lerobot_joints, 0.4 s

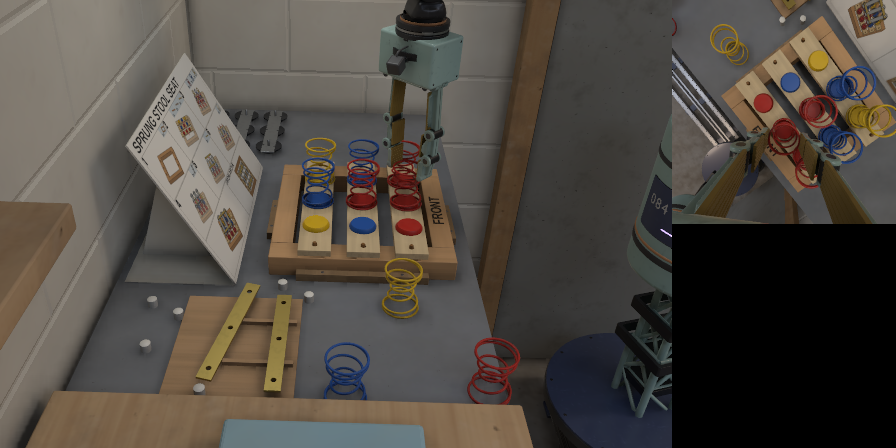R joints 8 33 118 0 30 -36, 685 -86 998, 0 0 -100, 46 -89 0, 59. Torso joints 171. Base. Camera 1137 931 1575, -24 -80 -55, -96 28 2
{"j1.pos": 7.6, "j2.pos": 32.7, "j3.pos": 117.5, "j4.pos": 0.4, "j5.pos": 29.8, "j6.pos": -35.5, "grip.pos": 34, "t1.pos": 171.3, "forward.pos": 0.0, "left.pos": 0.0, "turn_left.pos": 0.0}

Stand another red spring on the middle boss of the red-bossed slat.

{"j1.pos": 7.6, "j2.pos": 32.6, "j3.pos": 117.5, "j4.pos": 0.4, "j5.pos": 29.8, "j6.pos": -35.5, "grip.pos": 42, "t1.pos": 171.3, "forward.pos": 0.1, "left.pos": 0.1, "turn_left.pos": 0.0}
